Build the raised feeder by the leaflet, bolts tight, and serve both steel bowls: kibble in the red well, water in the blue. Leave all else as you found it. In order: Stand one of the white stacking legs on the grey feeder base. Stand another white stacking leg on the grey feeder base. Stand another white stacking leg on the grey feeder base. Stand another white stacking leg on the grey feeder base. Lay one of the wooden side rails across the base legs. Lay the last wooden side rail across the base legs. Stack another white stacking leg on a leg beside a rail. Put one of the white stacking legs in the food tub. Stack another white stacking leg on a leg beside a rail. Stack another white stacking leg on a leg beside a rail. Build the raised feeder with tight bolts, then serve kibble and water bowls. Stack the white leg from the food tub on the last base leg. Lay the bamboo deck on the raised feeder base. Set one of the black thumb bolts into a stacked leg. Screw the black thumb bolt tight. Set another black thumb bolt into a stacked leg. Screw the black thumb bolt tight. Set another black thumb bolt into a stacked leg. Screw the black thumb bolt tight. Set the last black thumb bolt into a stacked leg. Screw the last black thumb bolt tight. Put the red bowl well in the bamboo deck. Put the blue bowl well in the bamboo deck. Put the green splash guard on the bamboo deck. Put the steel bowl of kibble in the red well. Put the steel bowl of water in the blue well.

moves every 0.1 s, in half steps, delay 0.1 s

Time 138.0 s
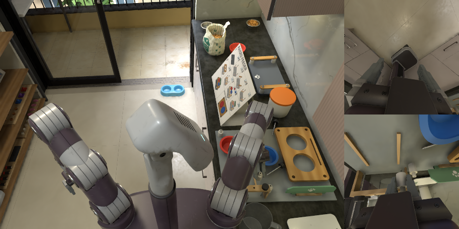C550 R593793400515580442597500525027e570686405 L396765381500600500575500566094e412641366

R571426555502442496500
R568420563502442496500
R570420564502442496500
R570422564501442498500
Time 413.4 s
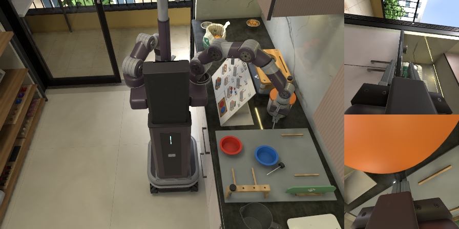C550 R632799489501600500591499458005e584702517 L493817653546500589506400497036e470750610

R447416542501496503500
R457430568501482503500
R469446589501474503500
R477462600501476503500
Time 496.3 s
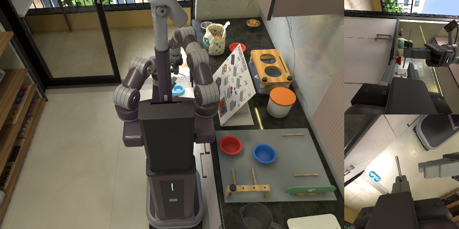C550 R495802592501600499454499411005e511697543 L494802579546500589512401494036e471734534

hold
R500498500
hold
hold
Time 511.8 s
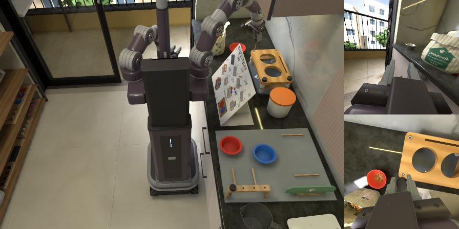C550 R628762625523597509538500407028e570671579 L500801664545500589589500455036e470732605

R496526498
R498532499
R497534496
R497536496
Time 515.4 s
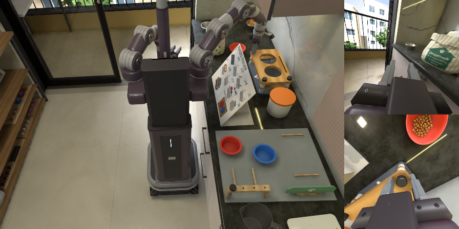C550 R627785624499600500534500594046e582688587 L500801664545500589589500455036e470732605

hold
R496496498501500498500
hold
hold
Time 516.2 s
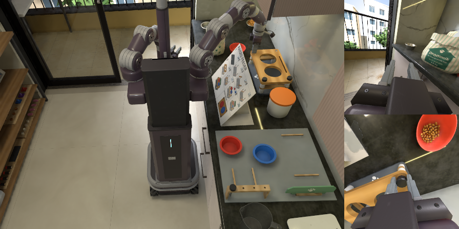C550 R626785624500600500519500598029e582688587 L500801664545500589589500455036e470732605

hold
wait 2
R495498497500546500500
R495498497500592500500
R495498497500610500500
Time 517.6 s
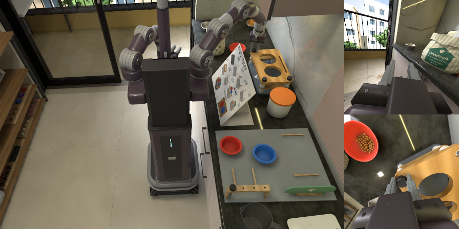C550 R626785624499600499593500463028e582688587 L500801664545500589589500455036e470732605

R495498497501614498500
R495498497501614498500
R495498497501614498500
R494498499501614498500
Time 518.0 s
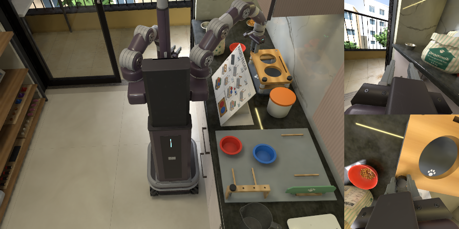C550 R626785624500600499535500407028e582688587 L500801664545500589589500455036e470732605

R494498499503614499500
R494498499502612501500
R494498499503612499500
R494498499503614499500
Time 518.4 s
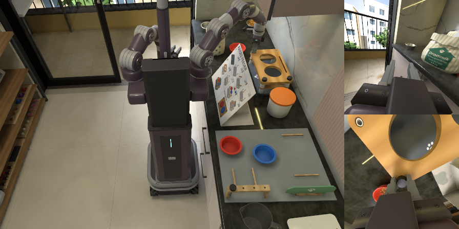C550 R626785624500600499456499410028e582688587 L500801664545500589589500455036e470732605

R494498499503614499500
R494498499503614499500
R494498499503606499500
R494498499503568499500
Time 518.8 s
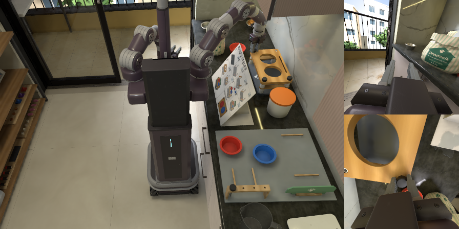C550 R626785624499600499404499471028e582688587 L500801664545500589589500455036e470732605

R496498500501526498500
R496498500501506498500
hold
R496498498500500500500
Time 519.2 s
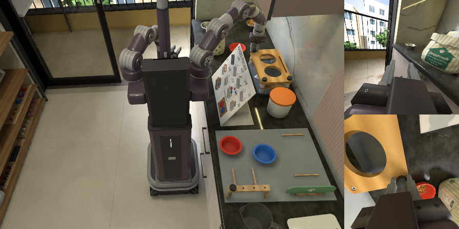C550 R626785624499600499400499501028e582689587 L500801664545500589589500455036e470732605

hold
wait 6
R499498497500500500510
hold
hold
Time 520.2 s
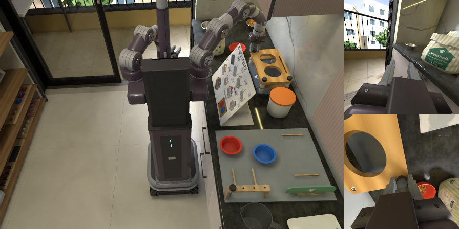C550 R626785624499600499400499501039e582689587 L500801664545500589589500455036e470732605

hold
hold
R496496498501472498500
R496498500501428498500
R494498499500398500500
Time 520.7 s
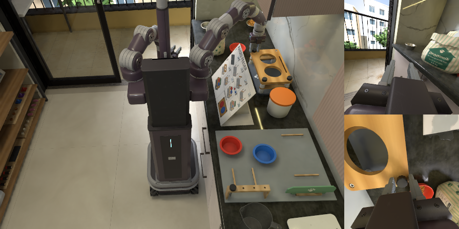C550 R626785624500600499401500487038e582689587 L500801664545500589589500455036e470732605

R496498498500388500500
R498498499500386500500
R499498497500388500500
R497496496500388500500
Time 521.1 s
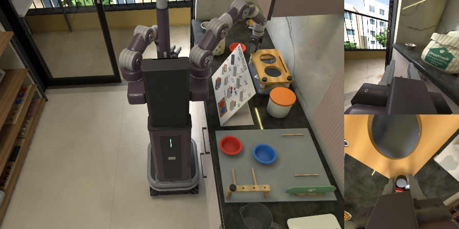C550 R626785624500600500442500419038e582688587 L500801664545500589589500455036e470732605

R496496498500388500500
R498496499498388499500
R498498499498388499500
R499498497500386500500
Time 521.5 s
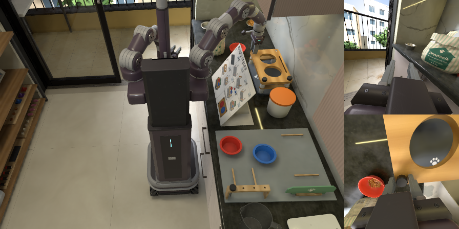C550 R626785624500600500520500402038e582688587 L500801664545500589589500455036e470732605

R499496497499386502500
R499496497498388499500
R496498498498388499500
R496498498500388500500
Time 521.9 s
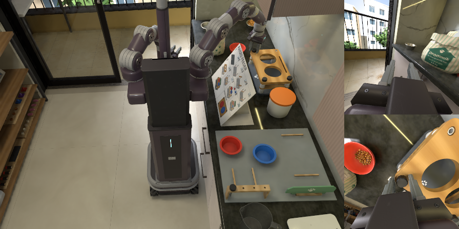C550 R626785624500600500586500449038e582688587 L500801664545500589589500455036e470732605

R498496499500388500500
R499496497498388499500
R497498496498388499500
R497498496500386500500
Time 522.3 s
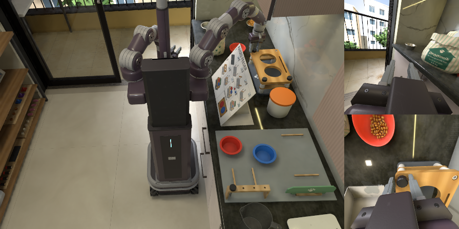C550 R626785624500600499596500528038e582688587 L500801664545500589589500455036e470732605

R498498499500386500500
R498496499500388500500
R498496499498388499500
R497496496500416500500
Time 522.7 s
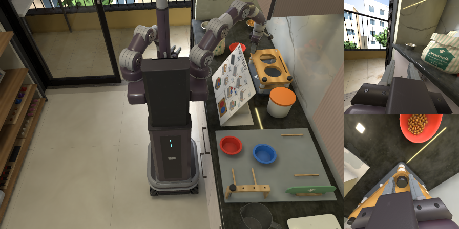C550 R626785624500600500543500590038e582688587 L500801664545500589589500455036e470732605

R497498496500460500500
hold
R498498499500500500462
hold
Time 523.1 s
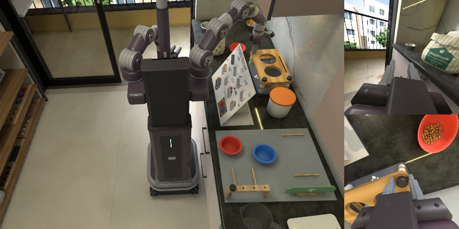C550 R626785624500600499517501599038e582688587 L500801664545500589589500455036e470732605

hold
hold
hold
R499498497501530498500
R499498497501574498500
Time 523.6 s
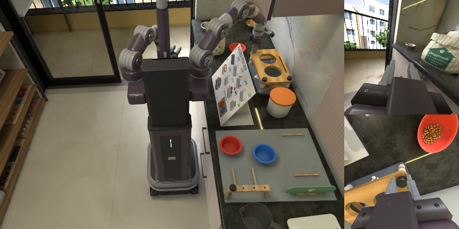C550 R626785624500600499519501598029e582689587 L500801664545500589589500455036e470732605

R499498497500604500500
R497498496501612498500
R497498496501612498500
R497498496501612498500
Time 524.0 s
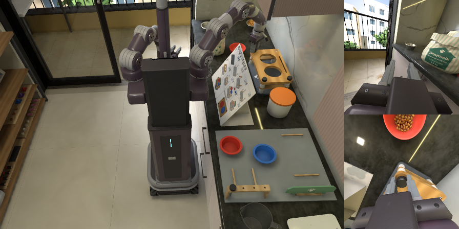C550 R626785624500600499580501560029e582689587 L500801665545500589589500455036e470732605

R497498496501614498500
R495498496501614498500
R495498496501612498500
R495498496501612498500
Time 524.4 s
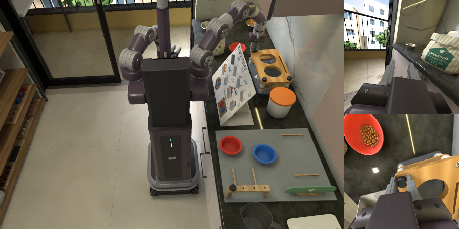C550 R626785625499600499598501481029e582689587 L500801664545500589589500455036e470732605

R495498496501614498500
R494498495501612498500
R493498497501612498500
R493498497501612498500
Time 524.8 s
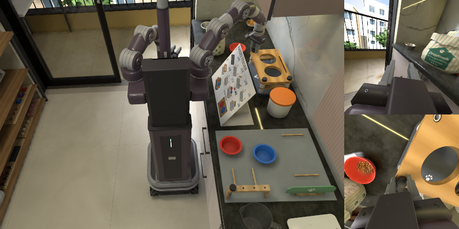C550 R627785624500600500553500415029e582689587 L500801664545500589589500455036e470732605

R493498497500614500500
R493498497500614500500
R492498498500612500500
R494498499500612500500
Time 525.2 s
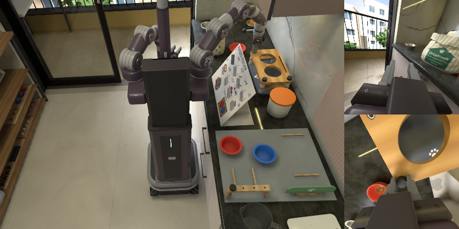C550 R627785624500600499473499404029e582689587 L500801664545500589589500455036e470732605

R494498499503614499500
R494498499503614499500
R494498499501612498500
R495498502501612498500
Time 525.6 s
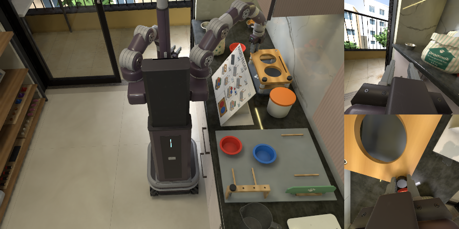C550 R626785624500600499410499455029e582689587 L500801664545500589589500455036e470732605

R495498502503584499500
R495498502501540498500
hold
hold
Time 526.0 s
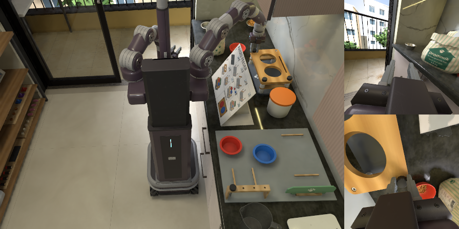C550 R626785624499600499400499502029e582689587 L500801664545500589589500455036e470732605

R496498498500500500500
hold
hold
hold
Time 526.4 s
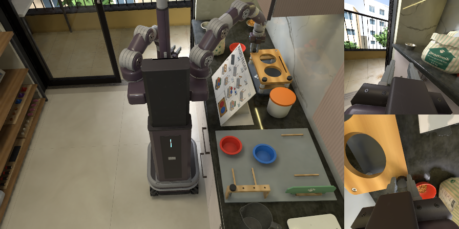C550 R626785624499600499400499503029e582689587 L500801664545500589589500455036e470732605

hold
R499498497500500500500
hold
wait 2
R496498498500500500510
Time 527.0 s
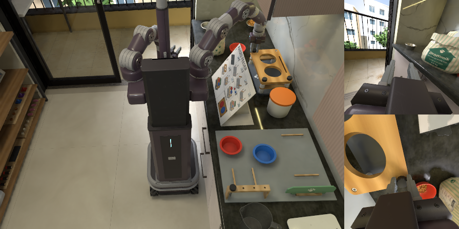C550 R626785624499600499400499503029e582689587 L500801664545500589589500455036e470732605

hold
hold
R499496497
R498496499501484498500
R497496501501442498500
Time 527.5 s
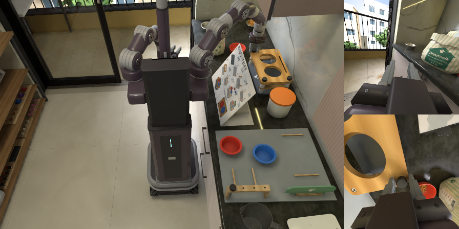C550 R626785624499600499400499503039e582689587 L500801664545500589589500455036e470732605

R496498500500404500500
R496498498500390500500
R498498499500388500500
R498496499500386500500
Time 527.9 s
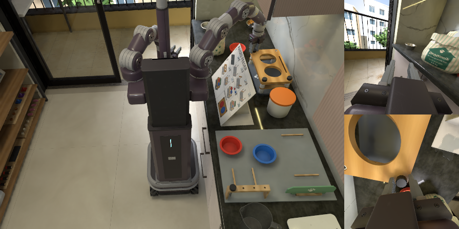C550 R626785624500600499415500448039e581689587 L500801664545500589589500455036e470732605

R498498499500386500500
R497498496500386500500
R497498496498388499500
R499496497498388499500
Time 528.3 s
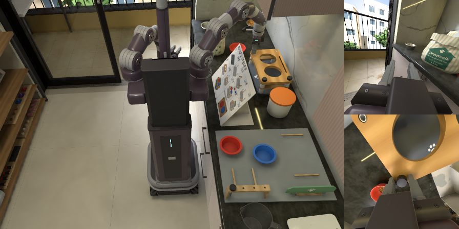C550 R626785624500600500482500402039e581689587 L500801664545500589589500455036e470732605

R498496499499388502500
R498498499499386502500
R499498497498386499500
R497498496498388499500
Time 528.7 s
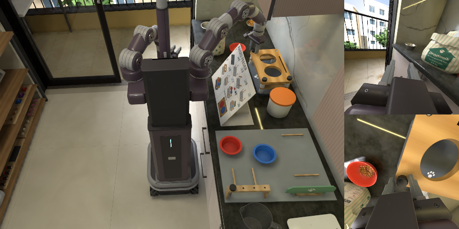C550 R626785624499600500560500420039e582689587 L500801664545500589589500455036e470732605

R496496498500388500500
R496496498500386500500
R499496497500388500500
R499498497498388499500
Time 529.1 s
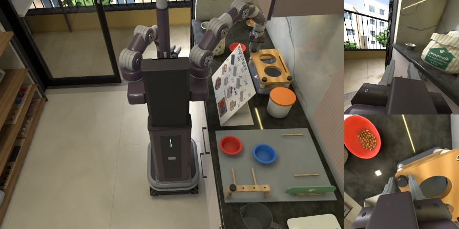C550 R626785624500600500600500491039e581689587 L500801664545500589589500455036e470732605

R499498497498388499500
R496498498500386500500
R496498498500386500500
R499496497500386500500
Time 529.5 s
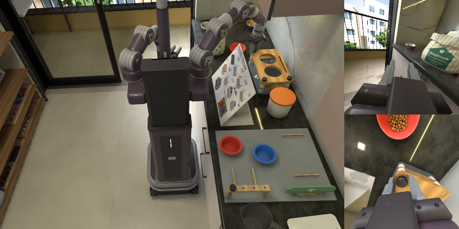C550 R626785624500600500574501567039e581689587 L500801664545500589589500455036e470732605

R499496497500402500500
R498498499500444500500
R496498498500480500500
hold
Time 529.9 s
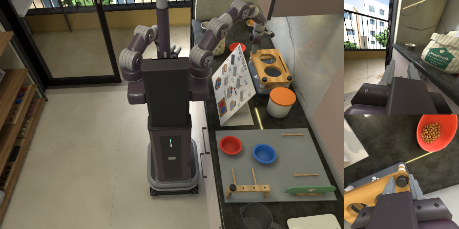C550 R626785624500600500517500598039e582689587 L500801664545500589589500455036e470732605

R499496497501500498462
hold
R499498497500502500500
hold
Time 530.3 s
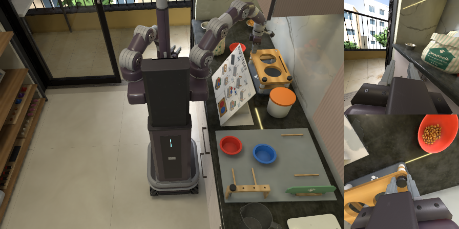C550 R626785624500600500516500599028e581689587 L500801664545500589589500455036e470732605

R498498499500514500500
R498498499500554500500
R498498499500594500500
R499498497500610500500
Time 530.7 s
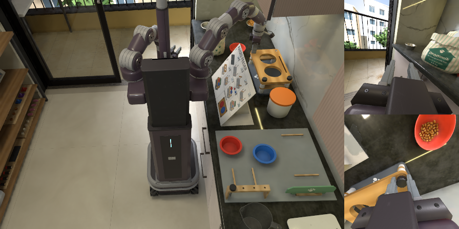C550 R626785624500600500533500595028e581689587 L500801664545500589589500455036e470732605

R497498496500612500500
R497498496501612498500
R497498496501614498500
R497498496501614498500
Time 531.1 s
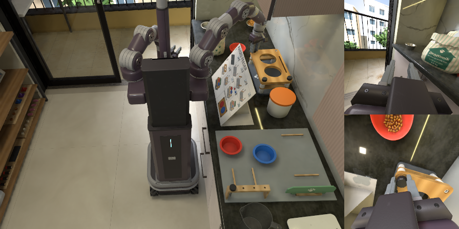C550 R626785624500600499591501541028e582689587 L500801665545500589589500455036e470732605

R497498496501612498500
R497498496501612498500
R495498496501614498500
R495498496501614498500
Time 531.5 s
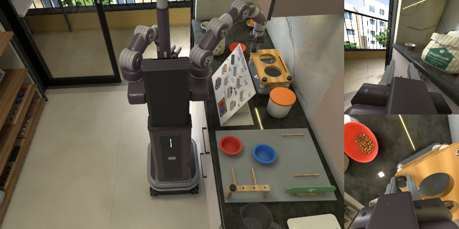C550 R626785624499600499592501460028e582689587 L500801664545500589589500455036e470732605

R495498497501612498500
R495498497501612498500
R495498497501614498500
R495498497501614498500
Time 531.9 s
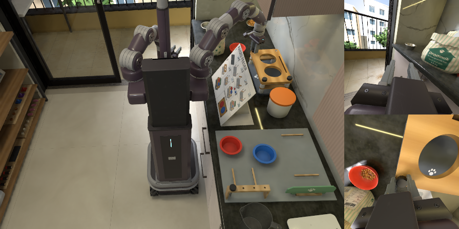C550 R626785624499600500533500406028e582689587 L500801664545500589589500455036e470732605

R495498497501612498500
R495498497501612498500
R494498499501612498500
R494498499501612498500
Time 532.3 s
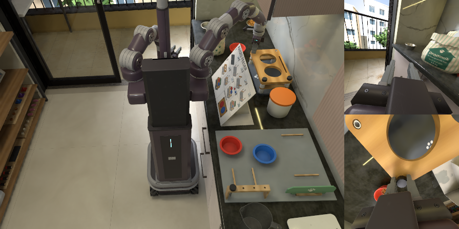C550 R626785624500600500452499412028e582689587 L500801664545500589589500455036e470732605

R496498500501614498500
R496498500501614498500
R496498500501598498500
R496498500501558498500
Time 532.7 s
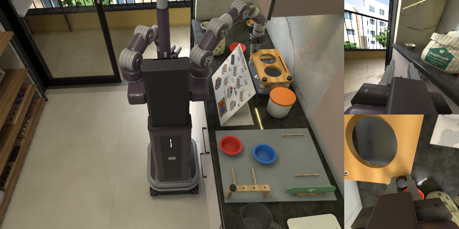C550 R626785624499600499403499476028e582689587 L500801664545500589589500455036e470732605

hold
hold
R496498498500500500500
hold
hold
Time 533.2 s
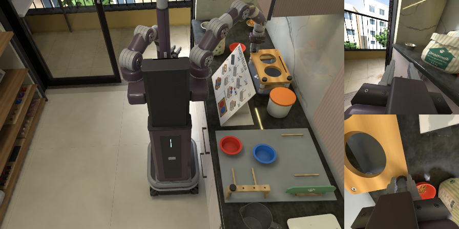C550 R626785624499600499400499502028e582689587 L500801664545500589589500455036e470732605

hold
hold
R498498499500500500500
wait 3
R498498499500500500510
hold
hold
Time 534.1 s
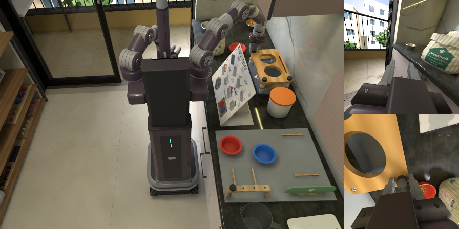C550 R626785624499600499400499502038e582689587 L500801664545500589589500455036e470732605

R497496496
R497496496501482498500
R496496498501438498500
R496498500500402500500
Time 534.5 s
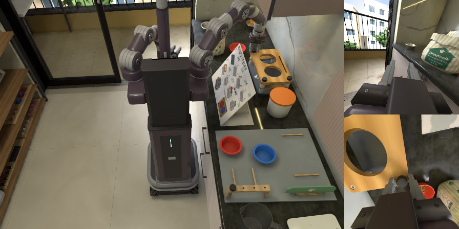C550 R626785624500600499400500492038e582689587 L500801664545500589589500455036e470732605

R496498498500388500500
R498498499500388500500
R499498497500388500500
R498498499498388499500
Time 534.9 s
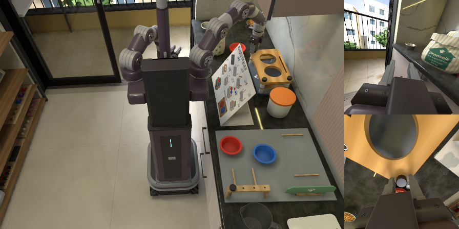C550 R626785624500600500437500422038e581689587 L500801664545500589589500455036e470732605

R497498496498388499500
R496496498499386502500
R499496497499386502500
R499498497500388500500
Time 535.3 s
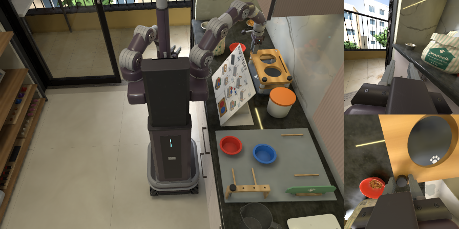C550 R626785624500600500515500401038e581689587 L500801664545500589589500455036e470732605

R497498496500388500500
R496498498498388499500
R498498499498386499500
R498498499500386500500
